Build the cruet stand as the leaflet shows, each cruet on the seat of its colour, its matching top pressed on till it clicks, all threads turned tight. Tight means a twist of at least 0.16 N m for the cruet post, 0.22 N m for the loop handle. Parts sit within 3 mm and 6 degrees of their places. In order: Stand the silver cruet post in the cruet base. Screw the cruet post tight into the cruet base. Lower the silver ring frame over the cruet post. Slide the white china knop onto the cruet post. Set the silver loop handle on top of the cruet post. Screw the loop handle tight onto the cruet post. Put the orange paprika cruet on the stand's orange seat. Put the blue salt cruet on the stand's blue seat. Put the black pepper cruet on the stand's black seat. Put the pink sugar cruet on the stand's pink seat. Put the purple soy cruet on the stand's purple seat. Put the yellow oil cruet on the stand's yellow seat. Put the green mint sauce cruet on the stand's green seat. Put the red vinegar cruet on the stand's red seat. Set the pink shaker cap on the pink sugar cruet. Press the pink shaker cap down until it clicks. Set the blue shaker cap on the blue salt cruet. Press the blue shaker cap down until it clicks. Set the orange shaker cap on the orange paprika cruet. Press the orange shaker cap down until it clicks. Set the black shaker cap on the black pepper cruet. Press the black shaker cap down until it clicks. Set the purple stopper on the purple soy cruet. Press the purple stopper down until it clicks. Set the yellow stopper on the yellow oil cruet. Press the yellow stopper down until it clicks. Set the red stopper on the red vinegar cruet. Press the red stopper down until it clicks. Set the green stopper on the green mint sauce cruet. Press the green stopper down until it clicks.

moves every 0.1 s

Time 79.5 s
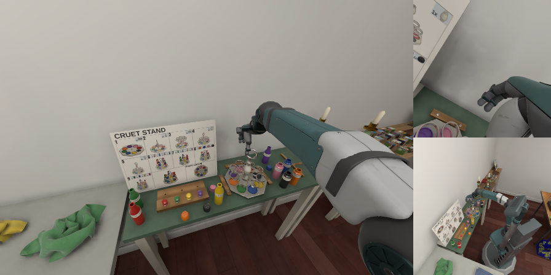C534 R543600376500600500497500600069t515503624i524588626m506587625e551546259

R514500513500503500500t501504500
R519500507501504500500
R520500499501504500500t498505500
R520500491500504500500t496504500
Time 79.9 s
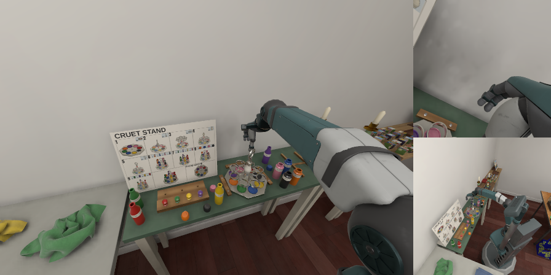C534 R551600379500600500502500600065t519508624i524588626m506587625e552547261

R514501485t495501500
R507501481t495498500
R498500481
R491500482500498500500t499495500
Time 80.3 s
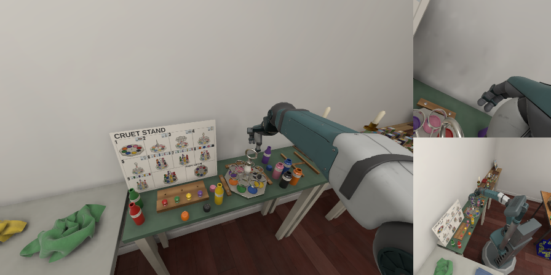C534 R554600372500600500504500600062t513511624i524588626m506587625e552545255

R484500487500497500500t500495500
R481500493500496500500t501494500
R480500502500496500500t503495500
R481500509500496500500
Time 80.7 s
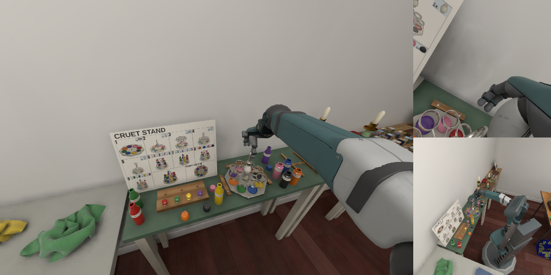C534 R546600369500600500499500600067t511505624i524588626m506587625e551544252

R487500514t505498500
R493500517t505500500
R502500518t505502500
R509500517500502500500t504504500
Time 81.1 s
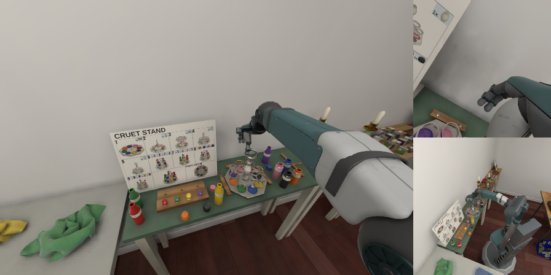C534 R543600376500600500497500600072t515501624i524588626m506587625e551546259

R516499512500503500500t503506501
R520500506500504500500t500507501
R520500498501504500500t498507501
R519500491500504500500t495505500
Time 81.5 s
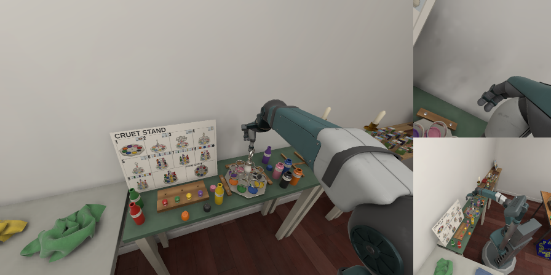C534 R551600379500600500502500600065t521508625i524588626m506587625e552547261

R514501485t494502500
R507501481500501500500t493498499
R497501480501499500500
R490500483501498500500t497495499
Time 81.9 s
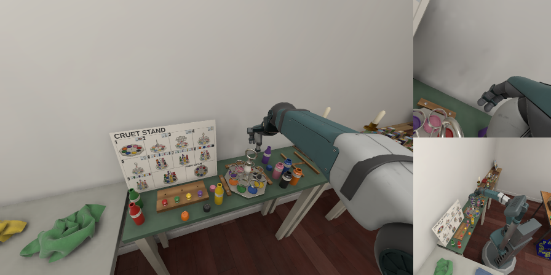C534 R554600372500600500504500600061t513512624i524588626m506587625e552545254

R483500488500496500500t499494500
R480500494499496500500t501494500
R480500502499496500500t503494500
R482500510500497500500t504496500
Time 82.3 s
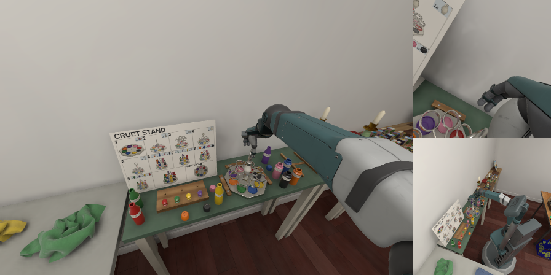C534 R546600369500600500499500600067t511506624i524588626m506587625e551544252

R488500515500498500500t505498500
R494499518t505500501
R503500518500501500500t505502501
R510500516501502500500t504504501
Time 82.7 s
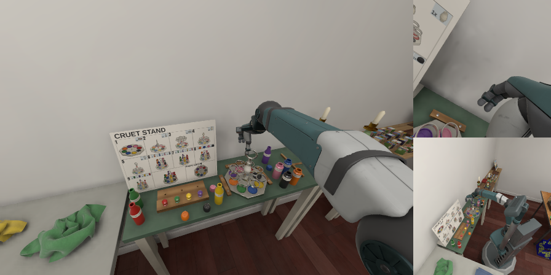C534 R544600376500600500497500600072t515500624i524588626m506587625e551546259

R516500511501503500500t503506501
R520500505500504500500t500507500
R521500497500504500500t498507500
R519500491500504500500t495506500
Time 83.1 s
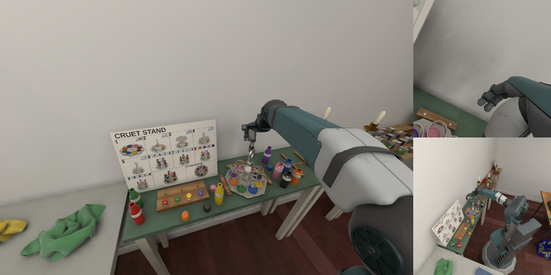C534 R551600378500600500502500600065t521507625i524588626m506587625e552547261

R512500484t493503500
R505501481t493499500
R497501480t495496499
R490500483500498500500t498495499
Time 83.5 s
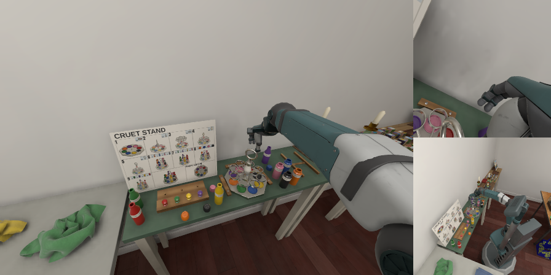C534 R553600372500600500504500600060t513512624i524588626m506587625e552545254

R482500489500496500500t500494500
R479500496500496500500t501494500
R480500503500496500500t503494500
R483500510500497500500t504496500
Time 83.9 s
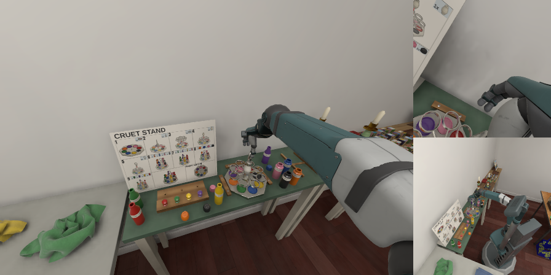C534 R546600369500600500498500600067t511506624i524588626m506587625e551544252

R489500515500498500500t505498500
R495500518t505500501
R504500518500501500500t505502501
R511500516500503500500t504504501
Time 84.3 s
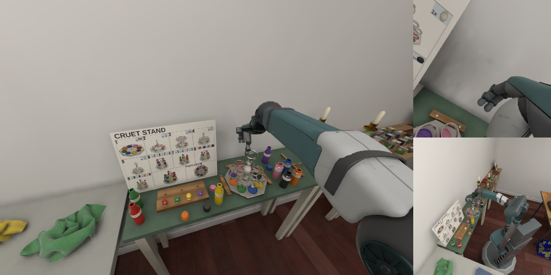C534 R544600376500600500497500600072t516500624i524588626m506587625e551546259

R517500511500504500500t502506501
R520500504500504500500t500507500
R521500496500504500500t497507500
R518500489500503500500t495505500
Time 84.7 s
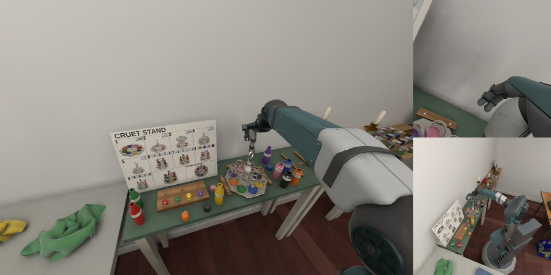C534 R551600378500600500503500600065t521508625i524588626m506587625e552547261

R511500484t494502500
R504500480t494499500
R496500481t496496499
R489500484500498500500t498495499
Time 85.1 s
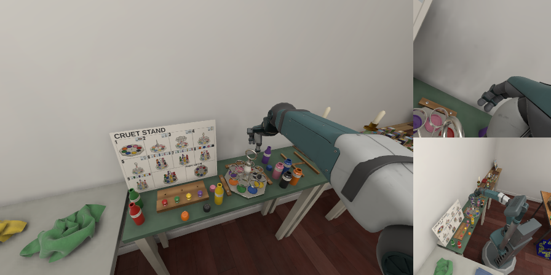C534 R553600371500600500504500600061t513512624i524588626m506587625e552545254

R482500490500496500500t500494500
R479500496500496500500t501494500
R480500504500496500500t503494500
R484500511500497500500t504496500
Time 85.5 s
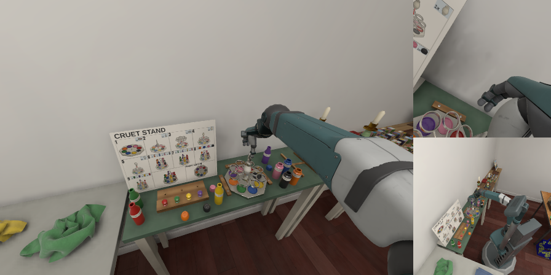C534 R546600369500600500499500600066t511506624i524588626m506587625e551544252

R489500516500498500500t505498500
R495499517t505501501
R495497508t505503501
R493493499500499500500t504505501
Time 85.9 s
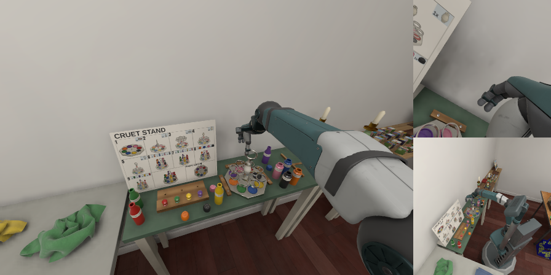C534 R542600375500600500496500600071t515501624i524588626m506587625e550546257

R494483494t502506500
R497478495500499500500t499503500
R498484498
Rt498500500
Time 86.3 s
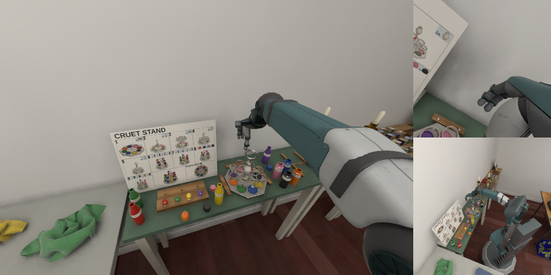C534 R540593373500600500495500600066t516506624i524588626m506587625e550545256

R501500500
hold
R501498500
R502492499499499499500
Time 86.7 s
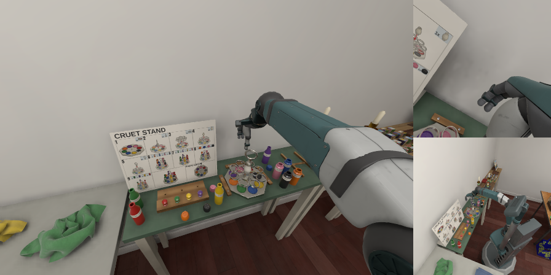C534 R541592373500600500495500600066t515506624i524588626m506587625e550545256

R504484497498496497500
R510479494494490492500
R516479491490484488500
R520482490488480486500
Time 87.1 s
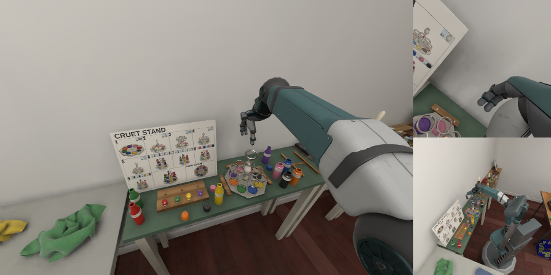C534 R545585370512599492482510598066t515506624i524588626m506587625e551546260

R520485490487477486500
R519488490486475487500
R518491491485474488500
R518494491485474490500
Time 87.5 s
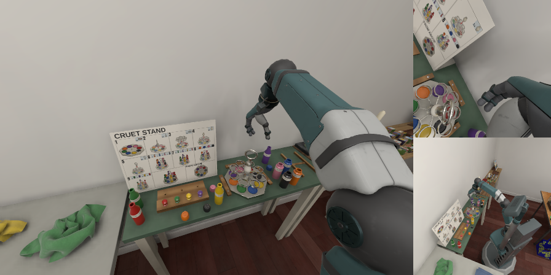C534 R554579366536592482453534581066t515506624i524588626m506587625e552550270

R517497492485473492500
R516499492486473493500
R515501492486473495500
R514504492487475497500
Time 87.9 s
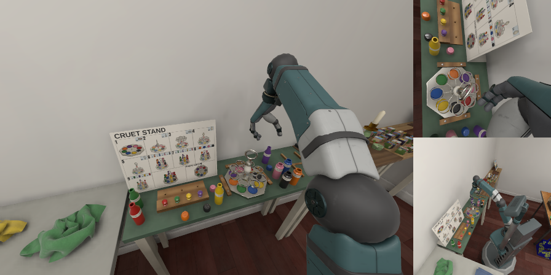C534 R561578362552583482431554549066t515506624i524588626m506587625e553556280

R512507493488478498500
R509509494491483499500
R506510496494489500500
R503507498496494500500
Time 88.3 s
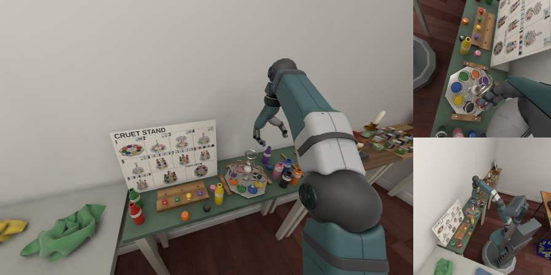C534 R565581360558580485423560522066t515506624i524588626m506587625e554558283

hold
R500500500500500500500
hold
R500500500
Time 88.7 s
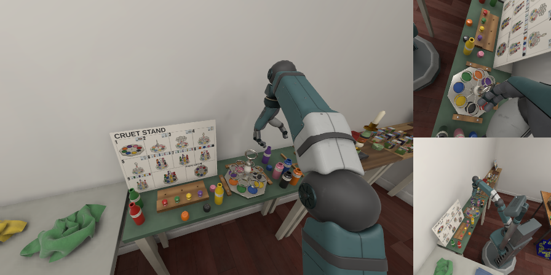C534 R565582360558580485423560519066t515506624i524588626m506587625e554559284

hold
hold
Ri497500501m498514500
Ri498514498
Ri499514498m498514499
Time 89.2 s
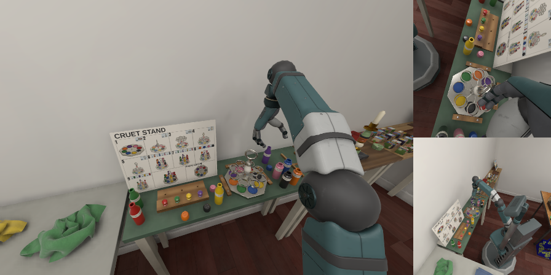C534 R565582360558580485423560520073t515506624i522591626m505598625e554559284

Ri501514497m499510499
Ri502513496m499508500
Ri502513496m500506500
Ri502513495
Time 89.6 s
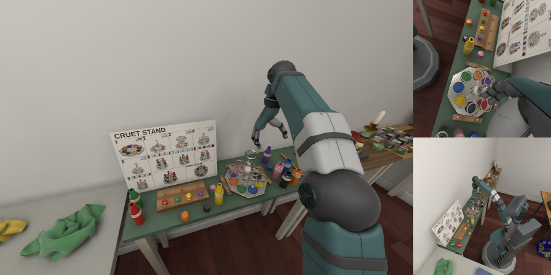C534 R565582360558580485423560520088t515506624i523610621m504609625e554559284

Ri501513494
Ri501512494
Ri501511493
Ri501508494
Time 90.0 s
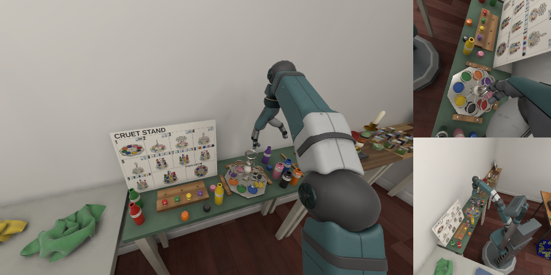C534 R565582360558580485423560520095t515507624i525624615m504610625e554559284

Ri500505496
R500501500
R500507499500502500500i500505496
R500514498500504500500i501505496
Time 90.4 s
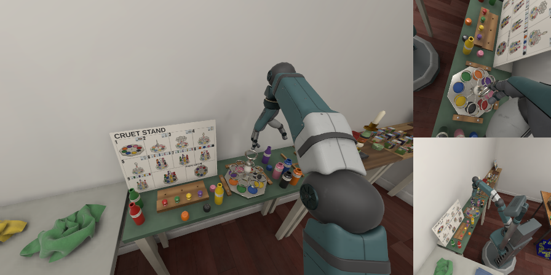C534 R565584359558580484423560521096t515507624i525629612m504610625e554558283

R500518498
R500519499i501505496
R500519500i500505496
R500517499500502500500i500505496
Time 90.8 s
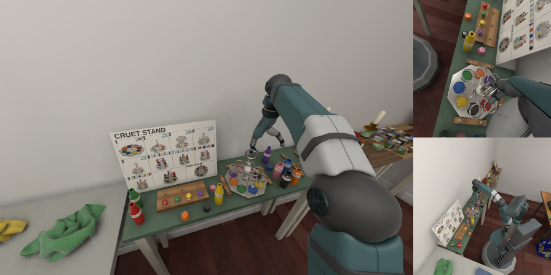C534 R565592359558580483423560522096t515506624i526634607m504610625e554556279

R498511495500511500500i500504496
R496504490500521500500i499504495
R494500488500526500500i499504495
R493499488500527500500i498504495m500501501
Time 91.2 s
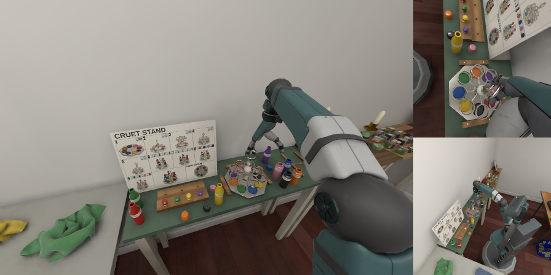C534 R563594354550580466434560544096t515506624i527638603m504610625e554554276

R491499489500526500500i497506493m501500501
R491500490501526500500i497508491
R490500492500526500500i497509489m502499500
R489500492500526500500i497508490m503498500
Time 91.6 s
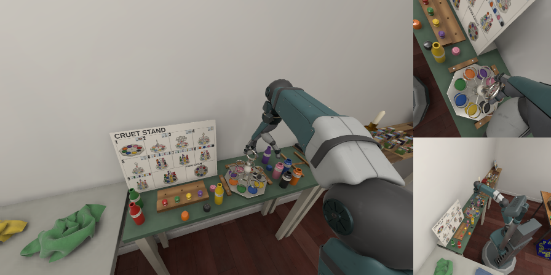C534 R558594350534580450455560566096t515506624i527646593m503610625e553551271

R489500494500526500500i497505493m504498499
R488499494500526500500i498500500m504498499
R488500495500525500500i500493509m504499499
R487499496500524500500i502491511
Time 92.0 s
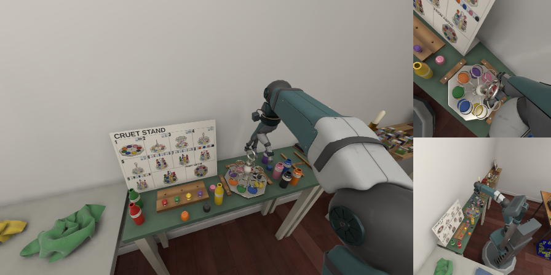C534 R552594347513580442483560578096t515506624i527648590m504609624e552550268

R487499497500524500500i503491511m504500500
R486499497500525500500i501491511m504500501
R485499498499525500500i498492510m505501501
R485500499499524500500i493491510m507500502
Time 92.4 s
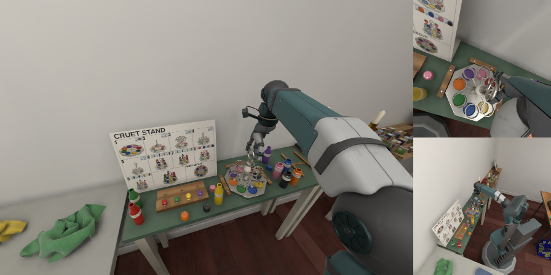C534 R546594347490580441513560579096t515506624i532646593m502611625e551549266

R486500501499523500500i489491510m508498501
R486500501499522500500i489491510m508497501
R490501500499514500500
Ri489491509
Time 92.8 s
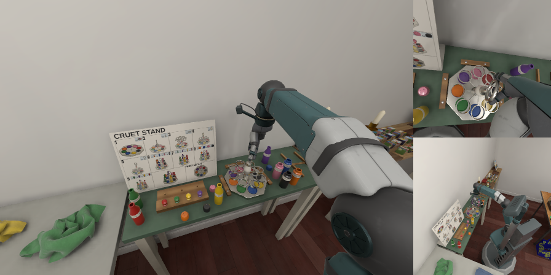C534 R542594348475580446533560573096t515506624i529646593m502610626e550549266

Ri489491510m506498500
hold
R498501497499498500500i489491509
R501501496499492500500i489491510
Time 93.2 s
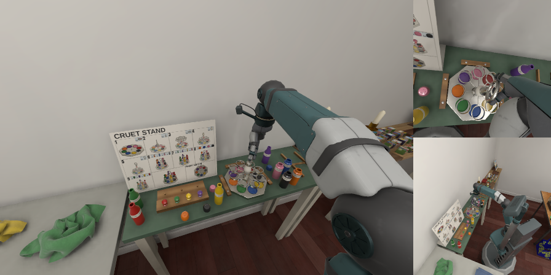C534 R542594348476580446532559574096t515507624i527646593m501610626e550549266

R504500494499486500500
R506499494499483500500
R506496494499483500500i494491510
R505488495499488500500i497491510
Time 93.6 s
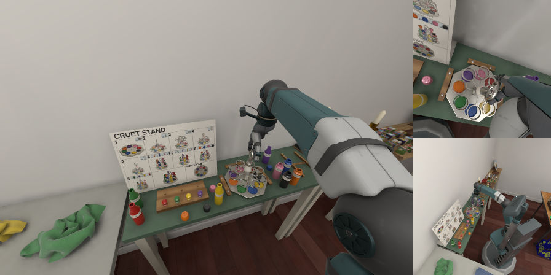C534 R545593347489580442515559579096t515507624i523647593m504610626e551549265

R503480496499493500500i502491511
R501475497499496500500i504491510
R501474499i505494506m504499500
R501484500i504502498
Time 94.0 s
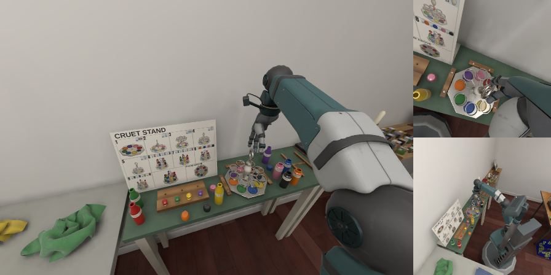C534 R546583346492580441511560579096t515507625i528637604m508609626e551550268

Ri500505494m501500500
R500499499i498505494
Ri498504495
R500500500i499504495
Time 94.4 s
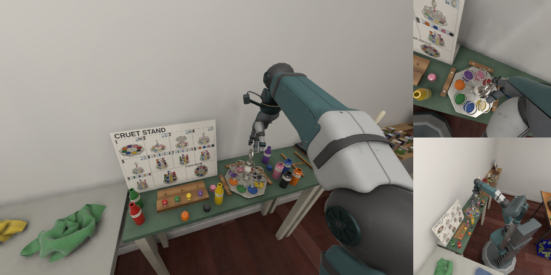C534 R546582346492580440511560579096t515507624i527641600m509609626e551550269

hold
R500500501i500504495
R499500501
Ri501504495
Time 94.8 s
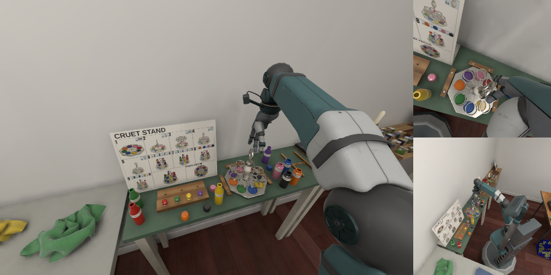C534 R546582346492580440511560579096t515506624i527644596m509609626e551550269

hold
hold
R502502500500497500500
R503503500500494500500
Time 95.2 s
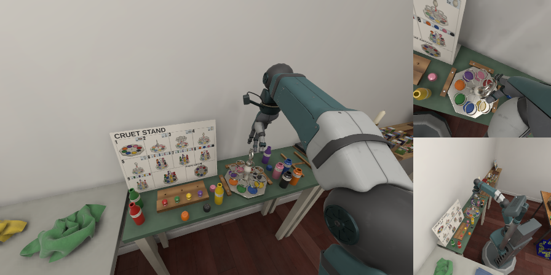C534 R546583346494580440509560579096t515506624i527646594m509609626e551550269

R504504500500493500500i500499500
R504504500500493500500
R505505500500493500500i500498502
R504506499500493500500i500498502
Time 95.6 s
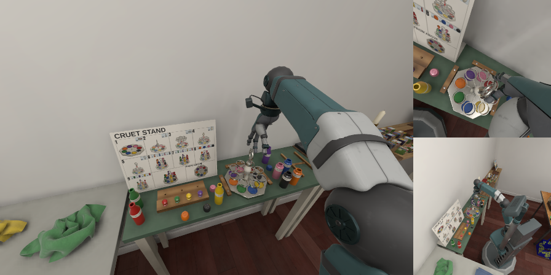C534 R548585346500580440500560580096t515506624i527645595m509609626e552550269

R502512499
R501517500
R500519500
R499518500500501500500
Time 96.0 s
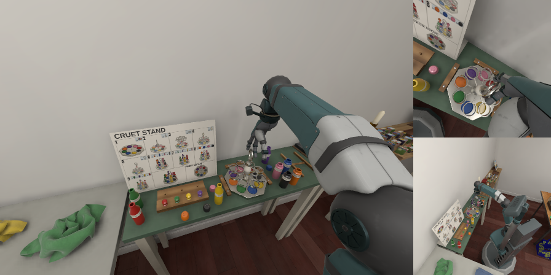C534 R549592346501580440499560580096t515506624i527643596m507607626e551549267

R494514501499508500500
R490505501500516500500
R488501501500519500500
R488501502499519500500i499499502
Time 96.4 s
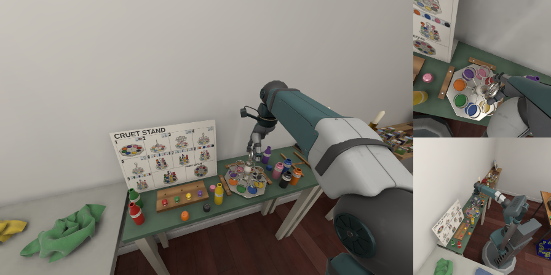C534 R545594347487580442517560578096t515506624i529643597m505607626e551549266

R488501503499520500500i496497504
R488501504500520500500i493497505
R488501505500520500500i490497504
R489501505499519500500i490499502m506501500
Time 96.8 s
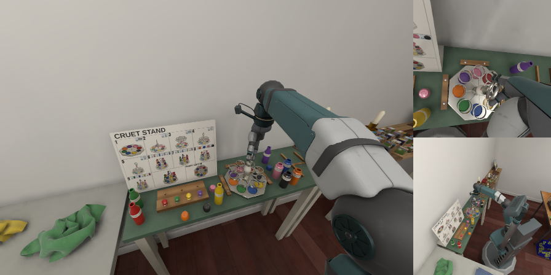C534 R540594349471580448539560570096t515506624i531642599m501608626e550549266

R492501503499513500500i490501499
Ri491504495
Ri491504495
Ri490504495
R498501501500502500500i490504495m506499501
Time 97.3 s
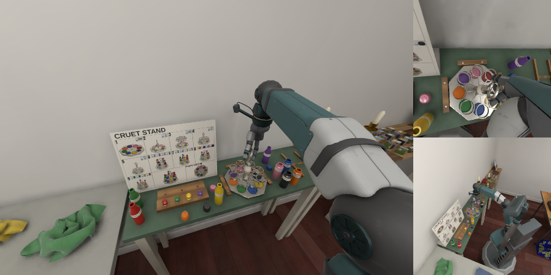C534 R539594349467580450544560567096t515507624i531643597m500609625e550549266

R497502503500507500500i490504495
R495502505500512500500i490504495
R496502504500510500500m507499500
hold
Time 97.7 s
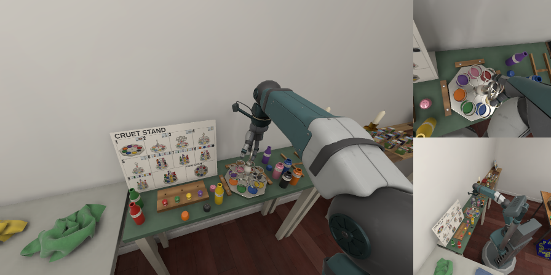C534 R537594350462580454550560562096t515506624i531643597m498610625e550549266

Ri490504494m506499500
Rm506499501
R500502501499500500500
R504501499499493500500
R507501496500485500500
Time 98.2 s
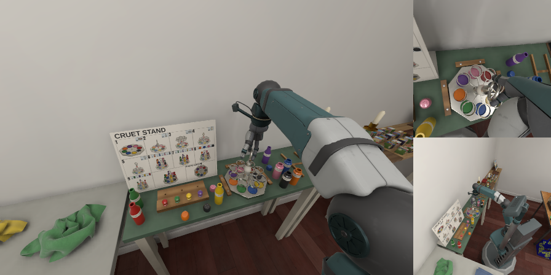C534 R538594350464580452547560565096t515506624i530643597m498609625e550549266

R509500495500480500500i490504494
R510496495499480500500i490504494
R507489497499486500500i491504494
R504481498500493500500
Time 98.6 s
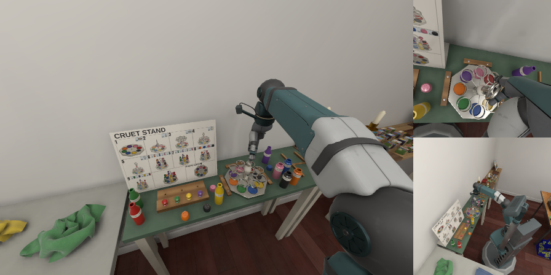C534 R542592347479579443528561574096t515506624i524645595m502609626e551549266

R502475499i497504495
R500475500i504503495
R500484500i507500500
Ri505496506
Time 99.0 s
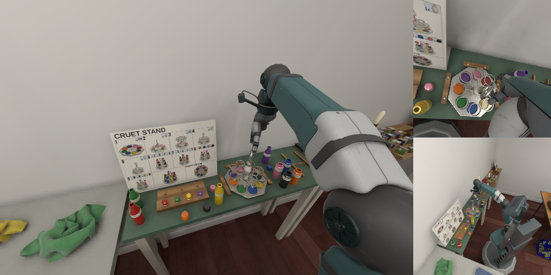C534 R542583347480580443527560575096t515506624i524649590m504609626e551550269

Ri503495507
hold
R500499501t500497500i500483516m502491499
R504493501501500500500t500503500i497444529m502485499
